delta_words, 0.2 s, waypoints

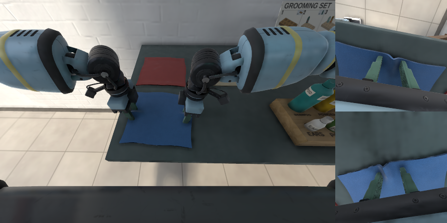R 72 368 245, -9 100 1, -8 0 -100, 40. L -139 368 258, 9 100 0, 7 0 100, 39. Base. Head 0 54. Camera 384, 0 81 58, 100 0 0

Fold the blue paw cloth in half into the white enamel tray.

R down 2 close 6 L down 1 tipaway 0 close 6 B500500500
